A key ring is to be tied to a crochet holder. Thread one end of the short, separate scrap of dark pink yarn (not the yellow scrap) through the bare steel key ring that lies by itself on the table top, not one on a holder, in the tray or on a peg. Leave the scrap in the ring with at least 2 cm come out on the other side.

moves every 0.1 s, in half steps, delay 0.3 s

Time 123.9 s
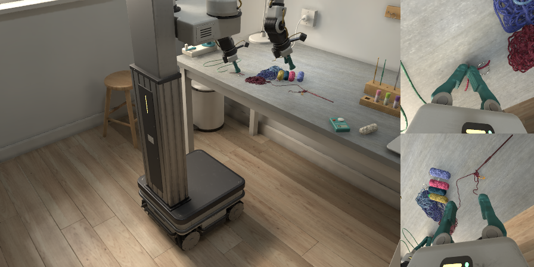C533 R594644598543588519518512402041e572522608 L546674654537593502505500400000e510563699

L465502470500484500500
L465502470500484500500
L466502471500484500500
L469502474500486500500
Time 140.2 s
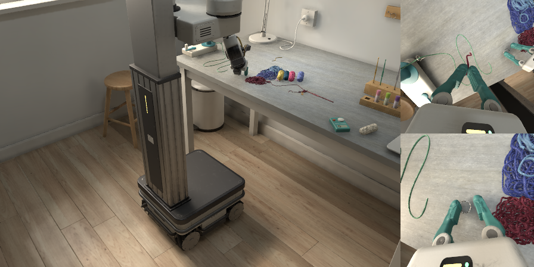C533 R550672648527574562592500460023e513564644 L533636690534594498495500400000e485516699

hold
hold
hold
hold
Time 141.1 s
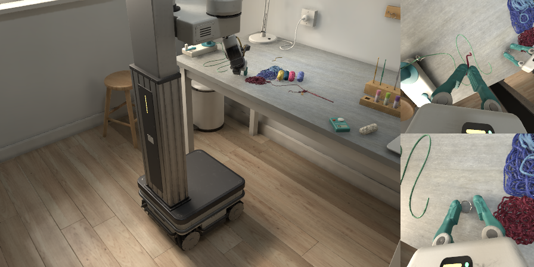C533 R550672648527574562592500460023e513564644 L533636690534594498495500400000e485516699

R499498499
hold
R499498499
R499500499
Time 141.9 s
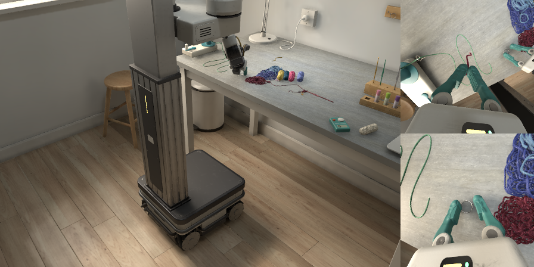C533 R549672649527574561592500460023e512564644 L533636690534594498495500400000e485516699

hold
hold
R500502497
hold
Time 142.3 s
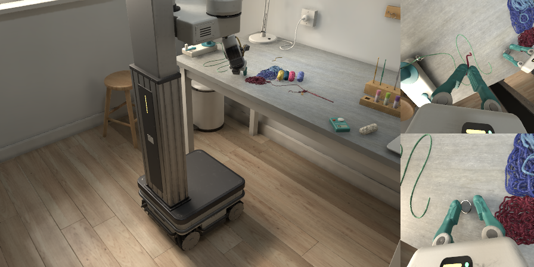C533 R549672649527574562592500460023e512564644 L533636690534594498495500400000e485516699

hold
hold
hold
hold
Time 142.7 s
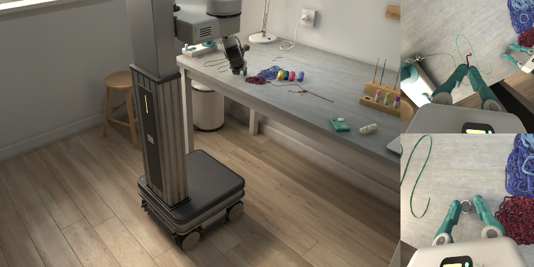C533 R549672649527574562592500460023e512564644 L533636690534594498495500400000e485516699

R499502499
hold
hold
R499502499
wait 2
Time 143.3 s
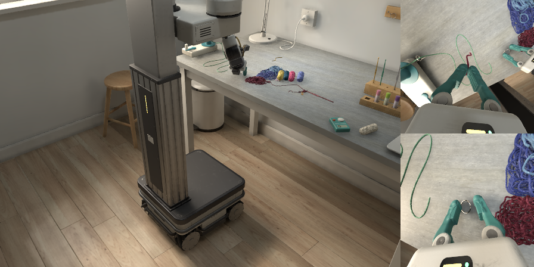C533 R549673649527574562592500460023e512564644 L533636690534594498495500400000e485516699

hold
hold
hold
R500500497500500500492
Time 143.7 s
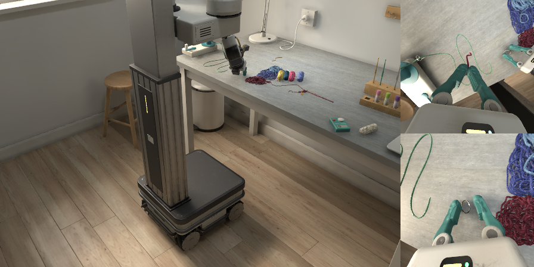C533 R549673649527574562592500460023e512564644 L533636690534594498495500400000e485516699

hold
hold
hold
hold
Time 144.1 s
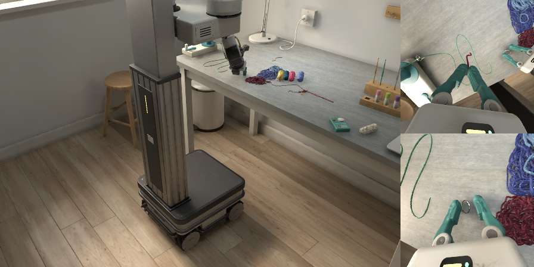C533 R549673649527574562592500460023e512564644 L533636690534594498495500400000e485516699

hold
hold
hold
R500500497500500500492
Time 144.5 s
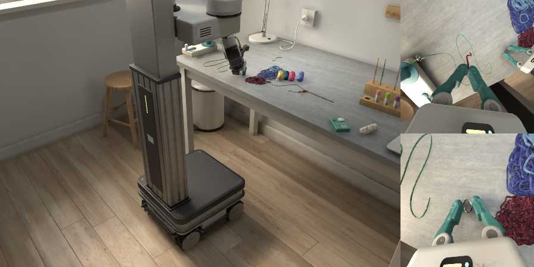C533 R549673649527574562592500460015e512564644 L533636690534594498495500400000e485516699

R500500497500500500492
R500500497500500500492
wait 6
R499500499500500500505
R499498499
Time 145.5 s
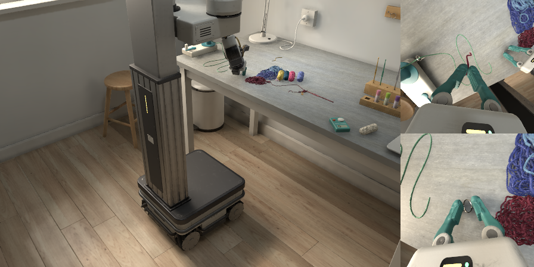C533 R549673649527574561592500460011e512564644 L533636690534594498495500400000e485516699

hold
hold
hold
hold
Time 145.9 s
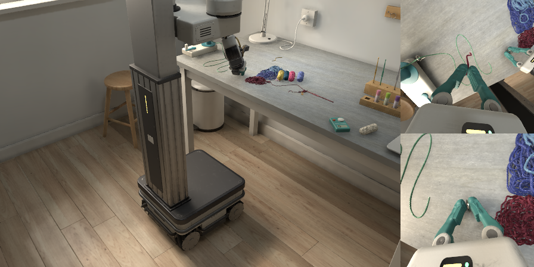C533 R549673649527574561592500460004e512564644 L533636690534594498495500400000e485516699

hold
hold
hold
hold
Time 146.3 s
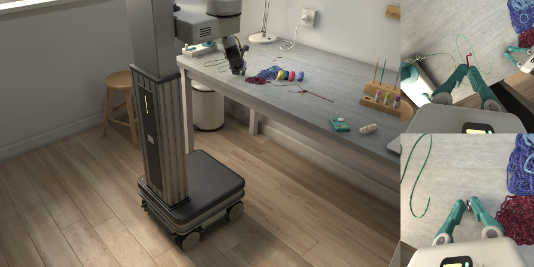C533 R549673649527574561592500460009e512564644 L533636690534594498495500400000e485516699

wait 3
R500498497500500500503
R500498497500500500503
R500498497500500500503
R499498499500500500497
hold
R499498496
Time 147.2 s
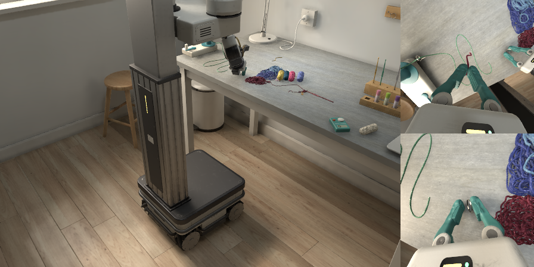C533 R549673649527574561592500460012e512564644 L533636690534594498495500400000e485516699

R500496494
R499496493
R499496493
R497496494
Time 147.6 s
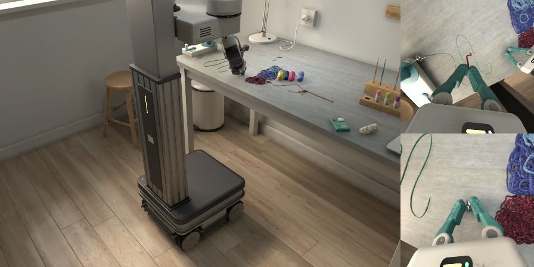C533 R549673649527574561592500460007e512564644 L533636690534594498495500400000e485516699

R497496494
R497496494
R500498494
hold
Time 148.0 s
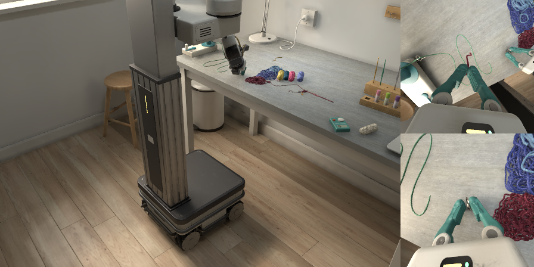C533 R548672648527574561592500460007e512564644 L533636690534594498495500400000e485516699

hold
hold
R499498496
R499496496
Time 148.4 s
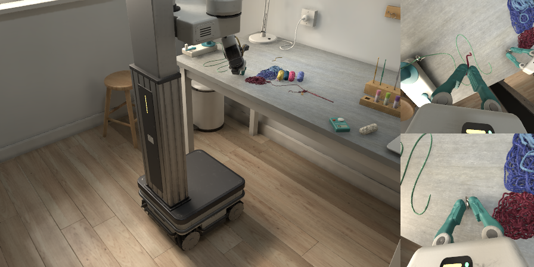C533 R548672647527574561592500460007e512564644 L533636690534594498495500400000e485516699

R497494494
R497494494
hold
R499496496
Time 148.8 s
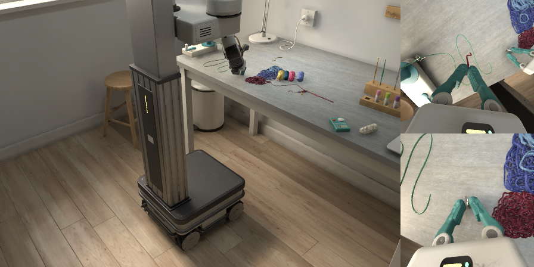C533 R548672647527574561592500460007e511564644 L533636690534594498495500400000e485516699

hold
hold
hold
R500498497500500500493
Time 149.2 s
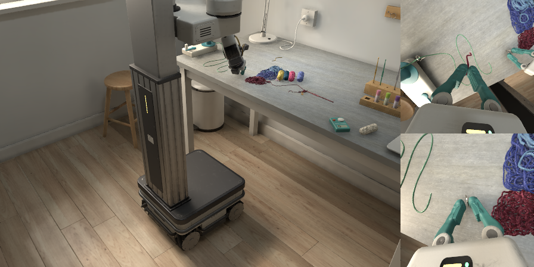C533 R548671646527575561592500460007e511563644 L533636690534594498495500400000e485516699

hold
hold
hold
hold
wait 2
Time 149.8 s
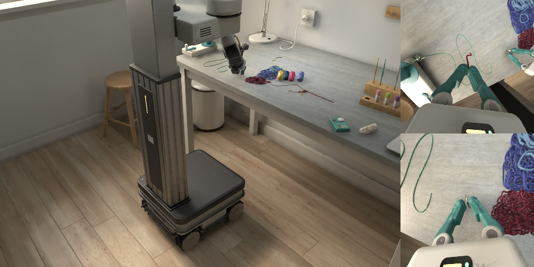C533 R548671646527575561592500460002e511563644 L533636690534594498495500400000e485516699

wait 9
R499490499 L501498493
R499480499 L504498487500502500500
R501470499503502503500 L507500479500504500500
R503468500507504510500 L507500473500504500500
R504476499513508519500 L510500470500504500500
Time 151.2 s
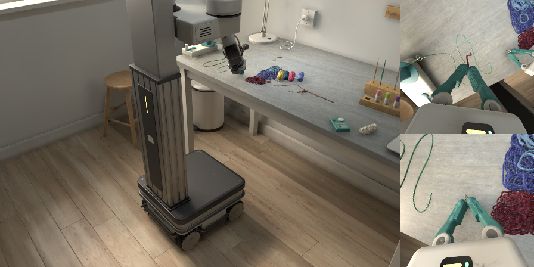C533 R548670646527575561592500460001e511562644 L534636690534594498495500400000e485516699

R504484499518510524500 L512500469500504500500
R504486499522512529500 L513502465500506500500
R504486499521514530500 L512500466500506500500
R504488499521514530500e554508501 L512500466500506500500
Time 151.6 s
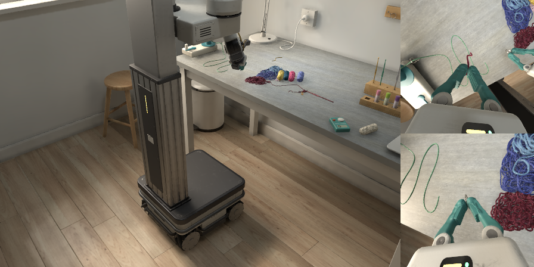C533 R548665646524574563590508457001e513558645 L535636685534594497492500400000e487516699

R504488499521514530500e550510499 L512500466500506500500
R504488499521514530500e547514496 L512502466
R504488499521512530500 L512500469501504499500
R504488499522512529500 L510500468501506499500
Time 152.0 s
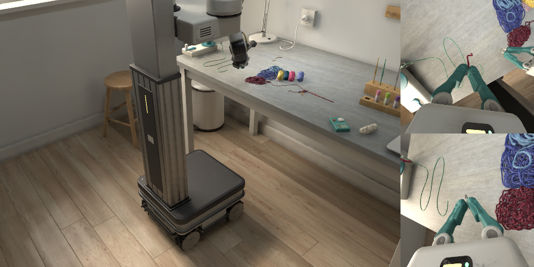C533 R549662647516568571582532452001e522559645 L538637679533594496488500401000e491517698

R506488497522514529500 L513500468500506500500
R507490499521514530500 L512502466500506500500
R507492499521514530500 L513502468500506500500
R506494500522512529500 L510500468500506500500
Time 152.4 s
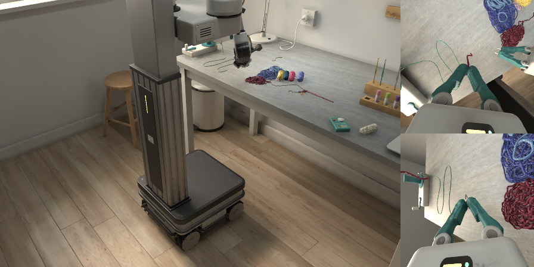C533 R550660647510560580568554451001e531562644 L540637673534594495485500401000e495519697

R504496499522514529500 L510500468500506500500
R506498497521514530500 L510500468
R506498497519514529500 L513500468500504500500
R507498499519512529500 L513500468500506500500
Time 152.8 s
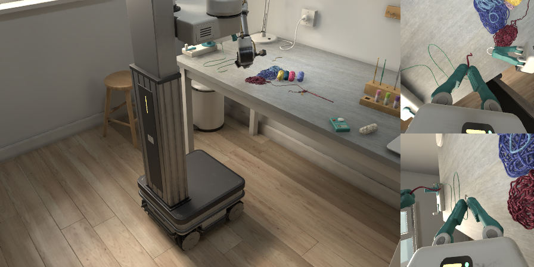C533 R551658647507549587550574454001e539566642 L543638666533594493480500402000e499520695

R507500499521512530500 L512502466500506500500
R507500499522514529500 L510502468500506500500
R506500497521514527500 L510500468
R506500497518512524500 L510500470500504500500
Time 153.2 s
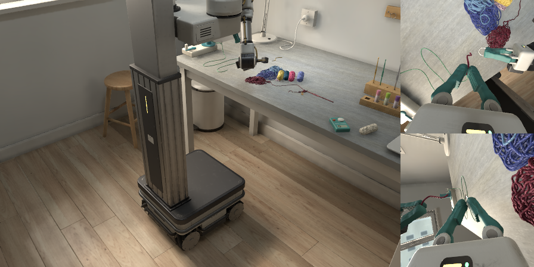C533 R553658647506538592529588462001e546571639 L546638660533594492477500403000e504521693

R506500497515510521500e534516475 L509500472499506499500
R503500497511508517500e537510475 L506500477
R501500499508504511500 L504500484
hold
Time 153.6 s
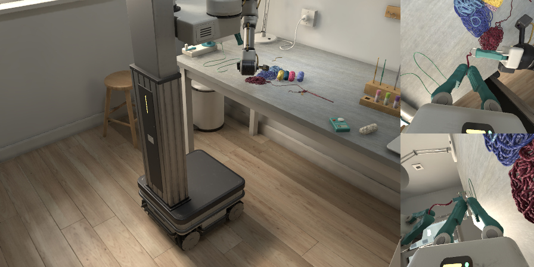C533 R554659647509526596508596473001e551576635 L548639654532594491474500403000e508522690

R499498499501500501500
R499498499 L499498499
hold
hold
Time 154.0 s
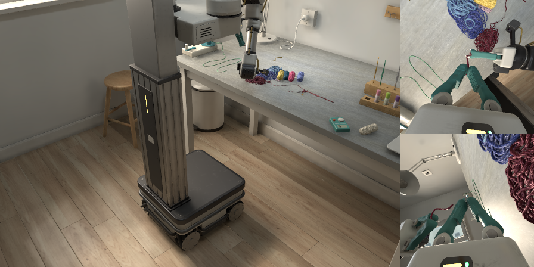C533 R555659647510521597498598479001e556578632 L550639651533594490472500404000e509523689

hold
hold
R497498500
hold
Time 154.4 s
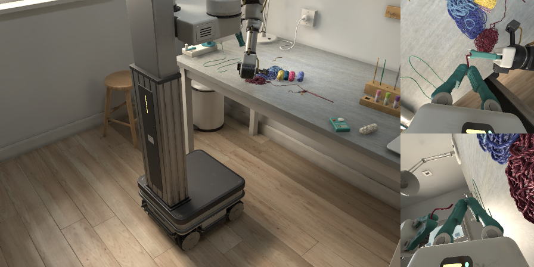C533 R555659646511521597498598479001e556578632 L550639651533594490472500404000e509523689

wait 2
L497504500
L496510501
L496516504
L494518506
L496520504
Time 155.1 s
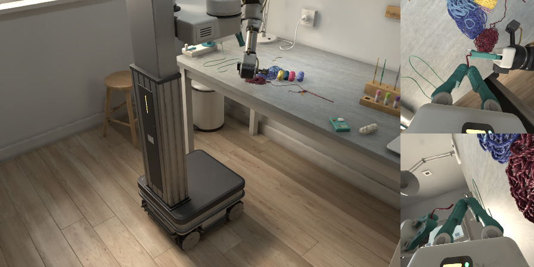C533 R555659647511521597498598479001e556578632 L549639651533594490472500404000e510524689

L497520500
L500520500
L501520499
L503520497
